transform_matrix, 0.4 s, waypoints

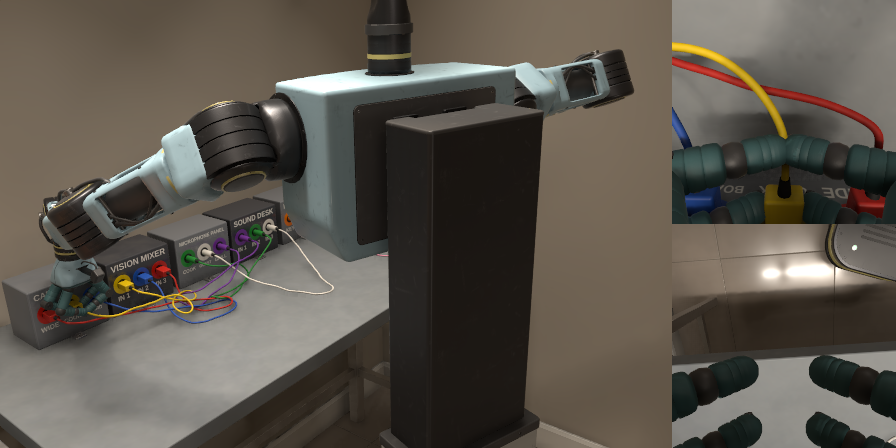R 331 -369 141, 0 0 -100, -25 97 0, 24, tips 19 -20 109, 19 20 109, -19 20 109, -19 -20 109. L 574 383 54, 4 1 -100, -35 94 0, 0, tips 19 6 107, 19 -5 106, -19 -15 107, -19 15 108. Base. Camera -697 551 641, 81 -49 -33, -53 -85 -4
right matrix: -0.968 -0.252 -0.003 0.331 -0.252 0.968 0.004 -0.369 0.002 0.004 -1.000 0.141; gripper: 0.024; thumb: 0.019 -0.020 0.109; index: 0.019 0.020 0.109; middle: -0.019 0.020 0.109; ring: -0.019 -0.020 0.109
left matrix: -0.937 -0.346 0.038 0.574 -0.346 0.938 0.012 0.383 -0.039 -0.002 -0.999 0.054; gripper: 0.000; thumb: 0.019 0.006 0.107; index: 0.019 -0.005 0.106; middle: -0.019 -0.015 0.107; ring: -0.019 0.015 0.108
base: 0.000 0.000 0.000

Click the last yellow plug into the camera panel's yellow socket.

right matrix: -0.968 -0.252 -0.003 0.330 -0.252 0.968 0.005 -0.369 0.002 0.005 -1.000 0.141; gripper: 0.025
left matrix: -0.937 -0.348 0.034 0.574 -0.347 0.938 0.012 0.383 -0.036 -0.001 -0.999 0.054; gripper: 0.032; thumb: 0.019 0.022 0.109; index: 0.019 -0.026 0.109; middle: -0.019 -0.023 0.110; ring: -0.019 0.024 0.110
